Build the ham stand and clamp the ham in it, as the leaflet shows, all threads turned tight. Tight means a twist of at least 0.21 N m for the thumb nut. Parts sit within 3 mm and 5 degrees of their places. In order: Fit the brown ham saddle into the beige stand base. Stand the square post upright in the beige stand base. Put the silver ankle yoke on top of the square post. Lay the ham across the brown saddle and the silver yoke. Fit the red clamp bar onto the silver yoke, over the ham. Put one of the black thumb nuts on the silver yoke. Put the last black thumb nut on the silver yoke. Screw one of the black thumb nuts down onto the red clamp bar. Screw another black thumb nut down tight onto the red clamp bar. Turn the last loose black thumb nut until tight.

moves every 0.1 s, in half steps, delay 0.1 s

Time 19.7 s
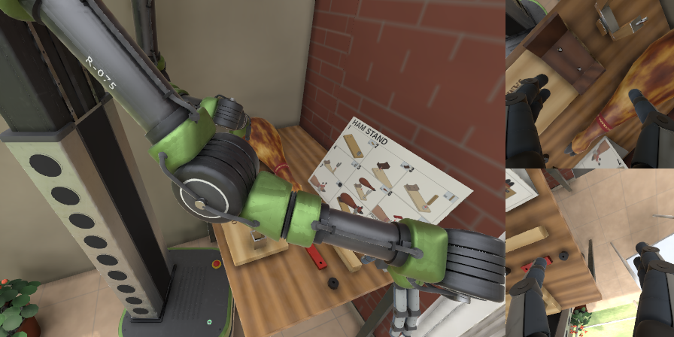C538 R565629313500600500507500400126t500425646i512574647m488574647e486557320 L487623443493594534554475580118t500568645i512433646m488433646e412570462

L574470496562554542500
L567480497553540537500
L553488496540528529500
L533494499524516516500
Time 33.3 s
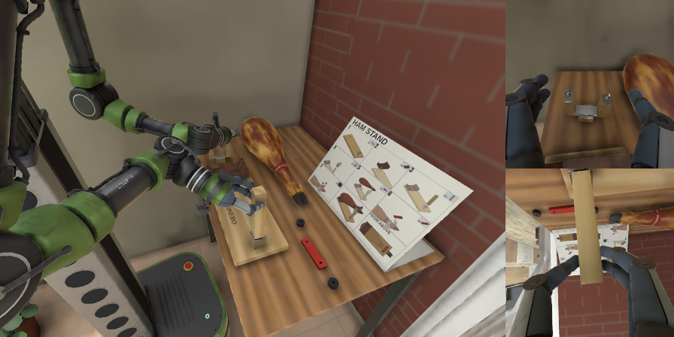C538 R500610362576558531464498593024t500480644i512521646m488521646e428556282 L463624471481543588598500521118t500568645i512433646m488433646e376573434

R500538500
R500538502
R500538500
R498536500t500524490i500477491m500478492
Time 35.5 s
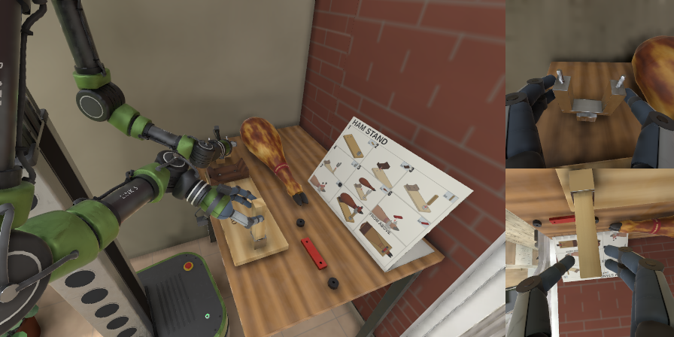C538 R498618361575558532463497593045t500469645i512530646m488530646e430556282 L462640475480542589598500522096t500556645i512443646m488443647e382573433

R496426497489478504500t500484500i500517500m500516500 L498512502t500465496i500529499m500529499
R522428512485472506500t500477500i500524500m500523500 Lt500465495i500529498m500529498
R543436521483468507500t500478500i500523500m500523500 L498508502i500529498
R560440528481464507500t500485500 Lt500469497i500527499m500527499
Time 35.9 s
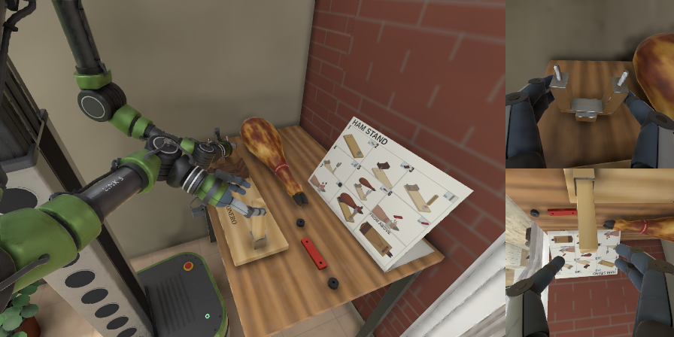C538 R498607361569563537452501588082t500450646i512549647m488549647e427551277 L462641475481542589598500521089t500553645i512446647m488446647e383573432

R572440530479460507500 Lt500471498i500524499m500524499
R580440531479458507500 L498500502t500474499i500522500m500521500
R584440532479458507500 L496490499498498500500t500476499i500520500m500520500
R588438533477458504500 L497466491492494497500t500477499i500519500m500518500
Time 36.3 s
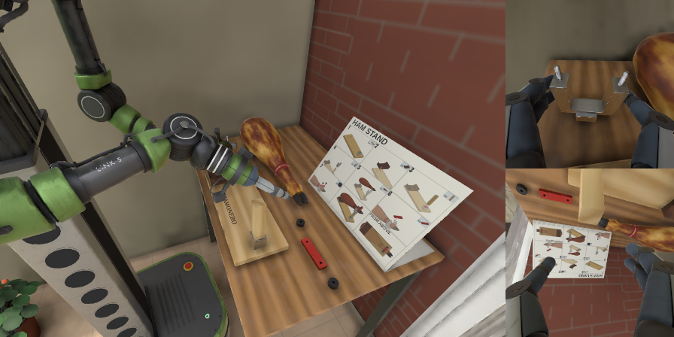C538 R508598366557571543435507576104t500439646i512560647m488560647e404554294 L462641475481542589598500521090t500553645i512446647m488446647e383574432

R590434533477456506500 L499434480483488491500t500478499
R594428533474452508500 L502406460469478481500
R599418536472446510500 L505396442456468473500i500518500
R599408538470442509500 L511396431445458465500
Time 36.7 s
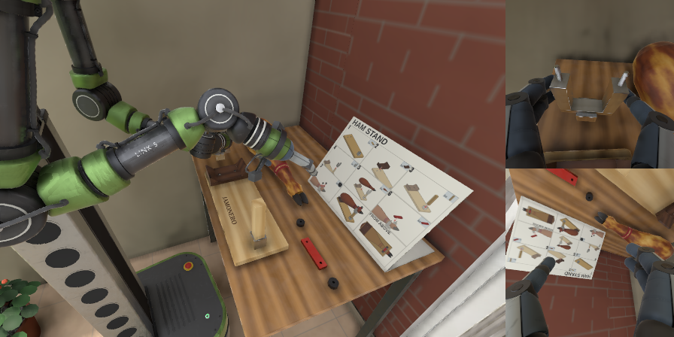C538 R523588372543578545419511557104t500439646i512560647m488560647e408564315 L462631472477553582596497529090t500553645i512446647m488446647e379573433

R595400538468440511500 L516408428439450462500
R578406531472444510500 L520422428438444458500
R556422519476454508500 L519434430438440458500
R531446509485470506500 L519444434440436456500
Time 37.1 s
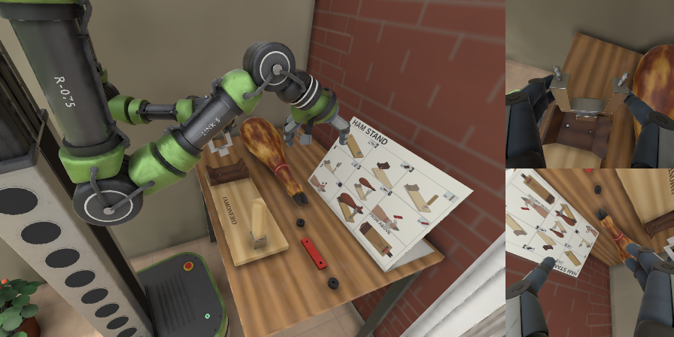C538 R537573377524587543405513528104t500439646i512560647m488560647e436573332 L464618460473580553583492555090t500553645i512446647m488446647e379573433

R513470504491484503500 L518450438444434458500
R502488500496492501500 L519454442446432461500
L519458444445430463500
L519462446447428463500t500479500m500517500
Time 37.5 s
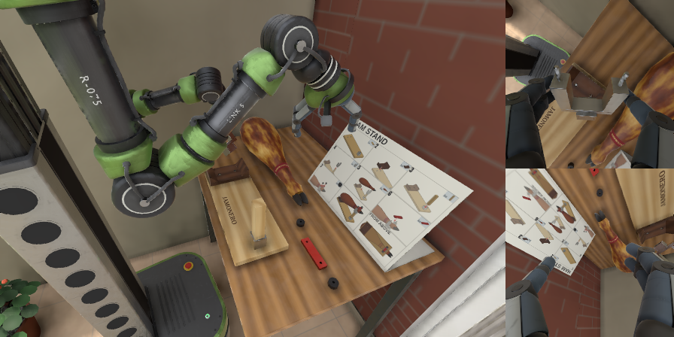C538 R540567378518590540402512517104t500439646i512560647m488560647e449574337 L467611449481597516557498582090t500553645i512446647m488446647e383574432

L519464446447426465500
L517466446448426469500
L517468448448424471500t500478499
L517470448446424473500
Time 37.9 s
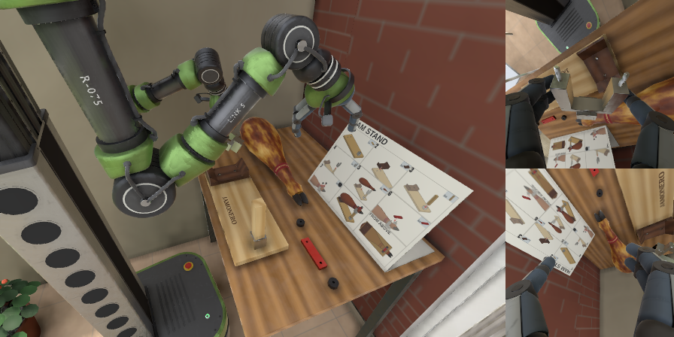C538 R540567378518590540402512516104t500439646i512560647m488560647e449574337 L471605440499598482521517596090t500553645i512446647m488446647e385574431

L517472446445424475500
L519474444443424479500
L519474444442426482500
L521474443439426486500
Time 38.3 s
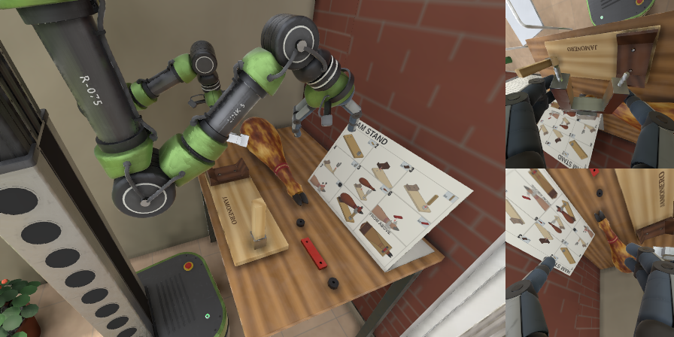C538 R540567378518590540402512516104t500439646i512560647m488560647e449574337 L474601431525588459486545588090t500553645i512446647m488446647e383574431

L519474442439428488500
L522474439436430494500
L522474437432432497500
L525476433429436503500
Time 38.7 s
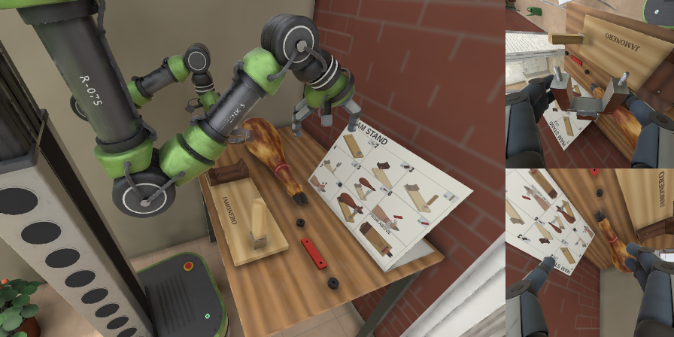C538 R540567378518590540402512516104t500439646i512560647m488560647e449574337 L478596421548569446460572557090t500553645i512446647m488446647e378573430

L528476430426440508500
L530476426422446516500
L533474420421452524500
L536472415420462534500
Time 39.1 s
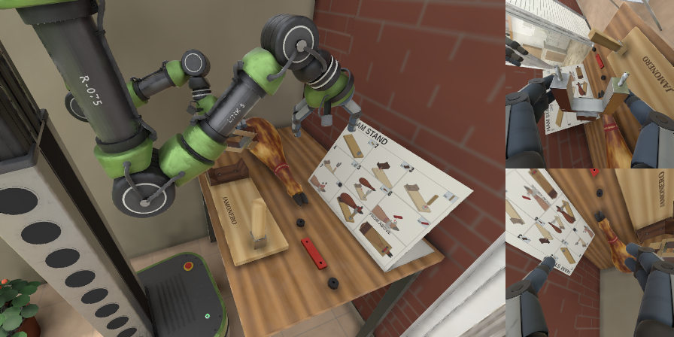C538 R540567378518590540402512516104t500439646i512560647m488560647e449574337 L483592409564550441444582509090t500554645i512446647m488446647e375573429

L541472409422472544500
L544472404427482553500
L549472397431492562500
L553474385440504569500
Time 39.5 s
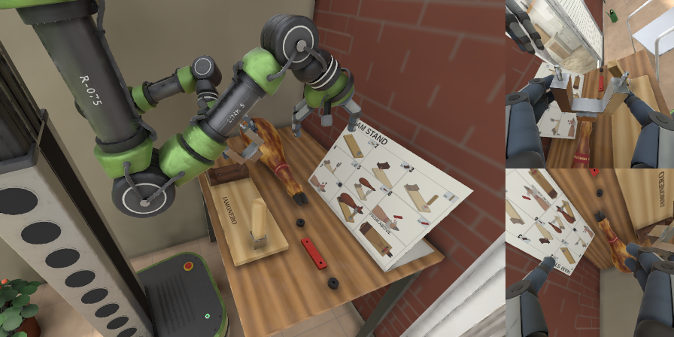C538 R540567378518590540402512517104t500439646i512560647m488560647e449574337 L489587395563539433428561467090t500554645i512446647m488446647e381573431

L559480374450514573500
L557492372460518571500
L552510379472520562500
L540524401482516548500
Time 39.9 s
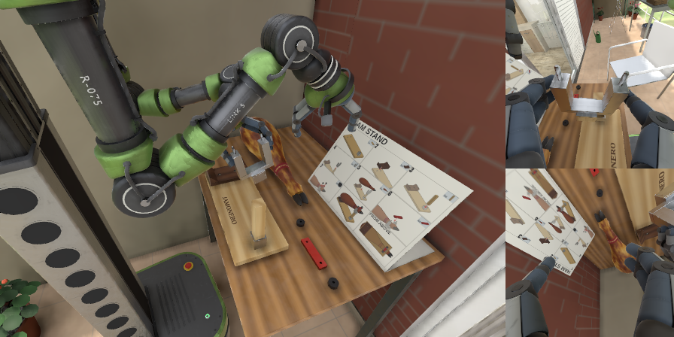C538 R540567378518590540402512517104t500439646i512560647m488560647e449574337 L498585375543541420410519461090t500553645i512446647m488446647e401573431

L525530433491512531500
L512528461
hold
hold
